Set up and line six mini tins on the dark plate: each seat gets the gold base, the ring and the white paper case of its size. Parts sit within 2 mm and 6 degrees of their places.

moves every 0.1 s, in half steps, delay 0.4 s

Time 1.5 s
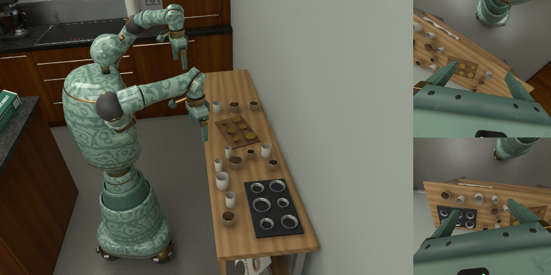C538 R486681495500600500461500592110e420628465 L465655595501600500461501592110e411622639

hold
L498500500 B501497498
B504491492
R500500498 B507482485
L504500494 B511473477
B514464470
B517457465
B519450459
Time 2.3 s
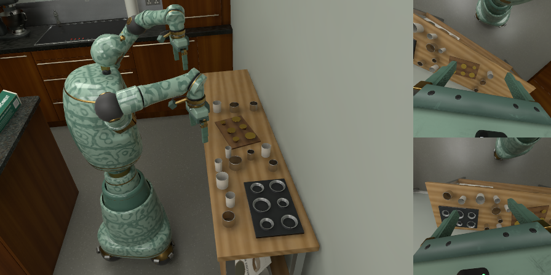C538 R486681492500600500463501593110e420628463 L466655592501600499462501593110e413622638

B520445454
B522441451
B523438449
B523436448
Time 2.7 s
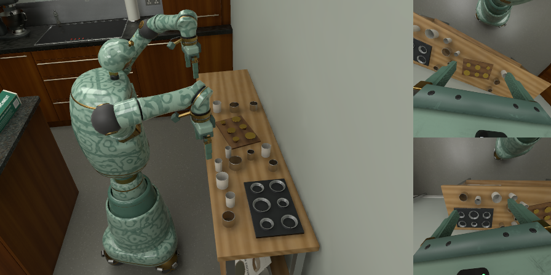C538 R491681467500600500472500596110e421628447 L481655568501600500471501596110e430622621

B523437449
B523439450
B521443453
B520447457
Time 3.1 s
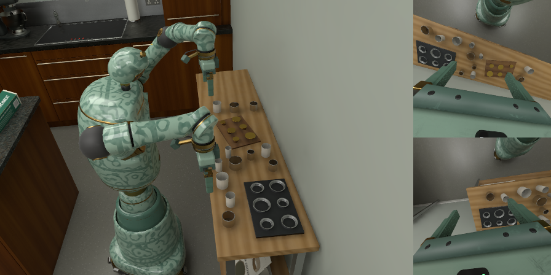C538 R492681433500600500485500599110e421628419 L496655535501600500484501599110e455622591

B518453461
B516460467
B513468474
B509476480
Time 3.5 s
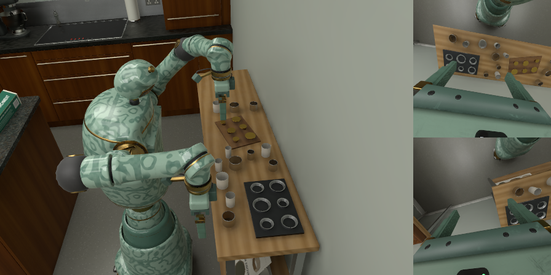C538 R488681389500600500502500600110e416628391 L509655489501600500501500600110e476622555

B506485488
hold
hold
hold
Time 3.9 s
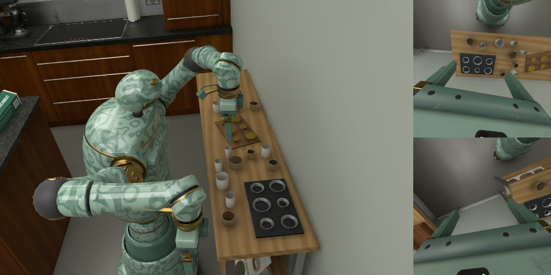C538 R483681365500600500511500599110e410628373 L513655463500600500510500599110e487622530

hold
hold
hold
hold
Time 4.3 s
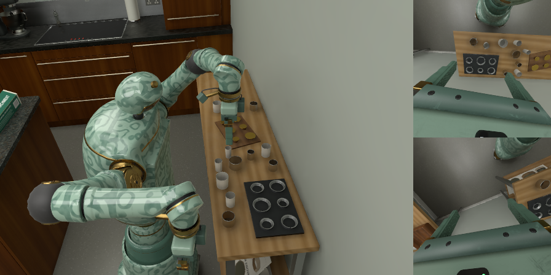C538 R481681363500600500512500599110e409628369 L513655460501600499512501599110e489622524

hold
hold
hold
R498500500500498500500
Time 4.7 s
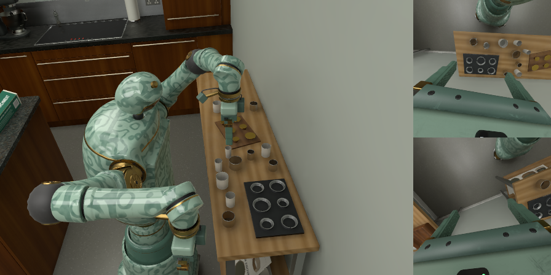C538 R481681362500600500512500599110e409628369 L513655459501600499512500599110e489622525

R498504498500494500500
R497510492502484498500
R497520486504474496500e491528481
R497528484504464494500e490536475
